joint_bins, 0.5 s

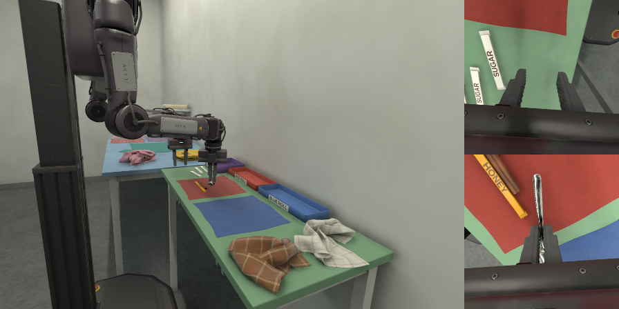R joints -1 2 -19 89 -36 -87 -8, 399 -74 66, 0 0 -100, 89 -45 0, 5. L joints -18 2 2 106 -47 -86 -44, 334 193 73, 0 0 -100, -100 -1 0, 40. Torso joints 871. Base. Camera 60 -936 365, 43 88 -21, 90 -43 3

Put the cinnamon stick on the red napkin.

141 129 103 112 112 138 106 11 128 128 128 128 128 128 128 94 128 128 128 128
